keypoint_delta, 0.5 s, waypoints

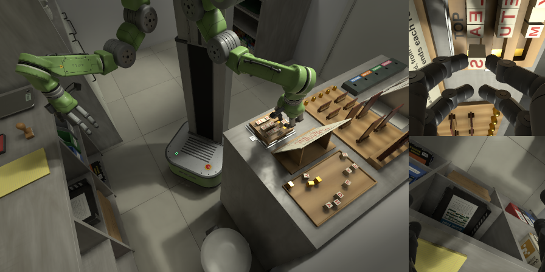R -522 617 540, 0 100 0, 89 0 -45, 126, tips 18 -74 147, 18 74 147, -18 74 147, -18 -74 147. L 309 650 560, 19 96 22, -50 -10 86, 14, tips 18 15 147, 18 -16 147, -18 -11 145, -18 10 145. Base. Camera 736, -3 80 60, 100 4 0

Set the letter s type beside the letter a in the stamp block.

R500500500500500501500500501 L500510500506502486492498511t500498499i500504499m500498500r500503500 B500500500
